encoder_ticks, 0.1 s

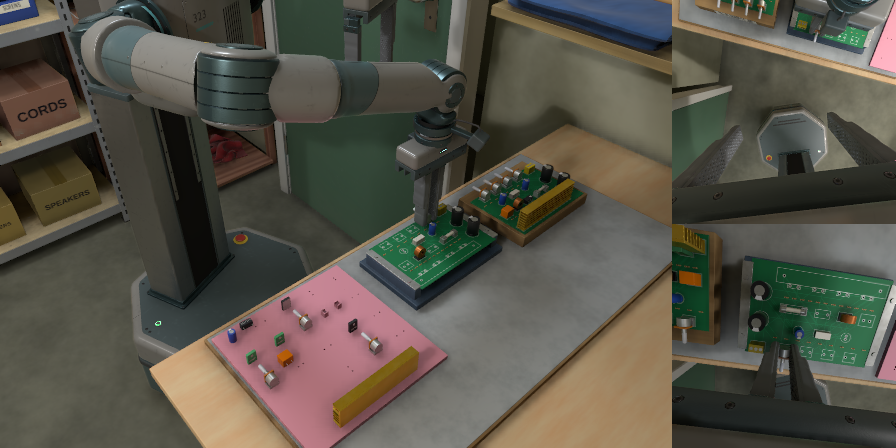R joints 103 24 -112 92 -78 74 86, 639 -111 63, 0 0 -100, -38 -93 0, 16. L joints 109 17 -82 109 -68 96 -85, 472 -2 264, 0 0 -100, 0 -100 0, 128. Torso joints 597. Base. Camera 909 -940 753, -37 67 -64, 88 47 -2
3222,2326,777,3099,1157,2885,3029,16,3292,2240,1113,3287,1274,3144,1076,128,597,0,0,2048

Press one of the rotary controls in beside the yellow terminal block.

3222,2326,777,3101,1156,2885,3030,31,3293,2240,1114,3289,1275,3144,1078,128,597,0,0,2048
